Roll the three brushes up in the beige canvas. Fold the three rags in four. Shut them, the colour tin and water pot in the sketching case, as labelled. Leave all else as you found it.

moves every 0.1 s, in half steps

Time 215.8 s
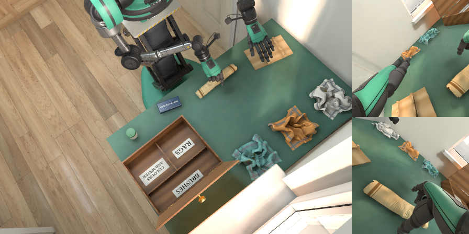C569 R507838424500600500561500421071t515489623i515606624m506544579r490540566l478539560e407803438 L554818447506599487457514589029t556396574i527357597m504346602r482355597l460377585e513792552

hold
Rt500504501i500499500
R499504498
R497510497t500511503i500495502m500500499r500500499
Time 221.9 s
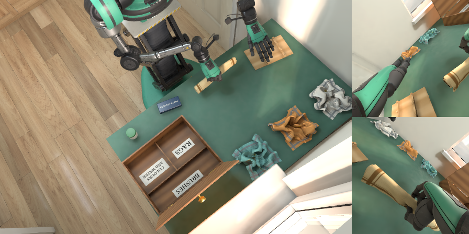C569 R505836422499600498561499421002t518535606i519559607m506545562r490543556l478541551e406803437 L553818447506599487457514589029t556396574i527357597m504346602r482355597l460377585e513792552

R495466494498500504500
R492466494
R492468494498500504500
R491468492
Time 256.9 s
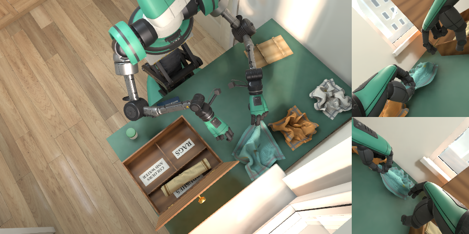C569 R512826346512599491571485431055t515512624i524583625m506583625r490540566l479539560e411817375 L546829359503593463492537593000t516456621i523446624m505446624r490457556l478458551e546822478

R475500526497486497500t500499500m500499500 L484474537497510500500
R476500528497486497500t500501500m500499500 L482476538497510500500
R476500528497486497500i500499500 L481476537498510501500
R476500528497484497500i501500500 L481478537500510500500
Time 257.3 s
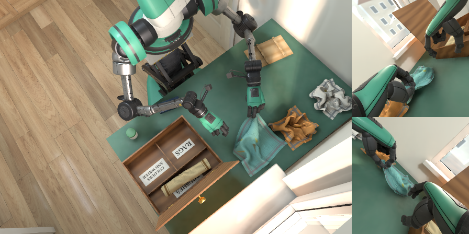C569 R507827351515598490577482439055t515512624i523582626m506582625r490540566l479539560e403819377 L543824366500592461499539592000t516456621i523446624m505446624r490457556l478458551e548822485

R475500526497484497500t500505500i500498500m500498500l500500499 L482478538500510500500
R475500526497486497500t500501500i500499500m500499500l500499500 L481478539497510500500
R475500526497486497500t500504500i499497500m500497500l500500499 L480480538497510500500
R476500528496486495500t500499500i500499500m500499500r500500501l500500501 L480480538498510501500
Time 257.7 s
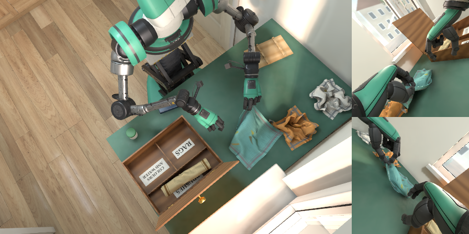C569 R502826356518598489582479447051t515515624i524581626m506581625r490540566l479539559e395819378 L539820373498592460505540591000t516456621i523446624m505446624r490457556l478458551e551821492

R475500526496486495500 L480480538498510501500
R475500526499484496500i500499500 L481480539497510500500
R478500526499484496500 L478480539497510500500
R478500524497486497500 L478482536498510501500
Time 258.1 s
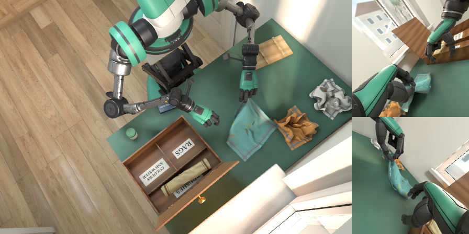C569 R497826362523597490587475457050t515514624i524579626m506580625r490540566l479539560e386818380 L535816382495591458512542590000t516456621i523446624m505446624r490457556l478458551e552819499

R486500517l500500499 L488488523
L496496508500502500500
hold
hold
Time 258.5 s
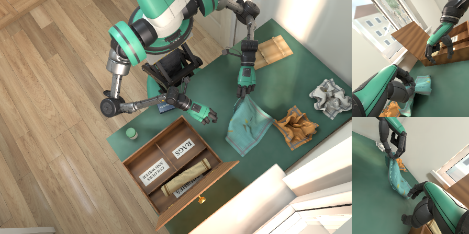C569 R495826364524597489588474461050t515514624i523579626m506580625r490540566l479539559e383817380 L533814385493591458514542589000t516456621i523446624m505446624r490457556l478458551e553819501

L500498500e504492502
R500500500 L498494501e505488503
R500502500e494488502 L501488502e503484503
Re491484505 L501482502e500480503
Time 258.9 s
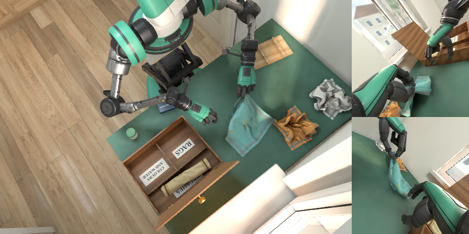C569 R496827364524597490588474460050t515514624i523579626m506580625r490540566l479539559e383816381 L533813385493591458514542590000t516456621i523446624m505446624r490457556l478458551e553817502

Re491478511 L500476500e500472503
R498502501e490476513 L498472501e498466504
Re490472516 L498468501e497462505
Re491470518 L498466501e495458507
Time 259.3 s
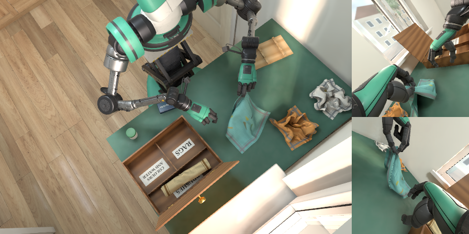C569 R495827364524597490588474460050t515514624i523579626m506580625r490540566l479539559e381811383 L533807385493591458514542589000t516456621i523446624m505446624r490457556l478458551e553810502

Re493466519 L500462500e494454505
Re493464519 L500458500e494452505
R500502500e493464519 L500456500e494452505
Re494464518 L500456500e495452504
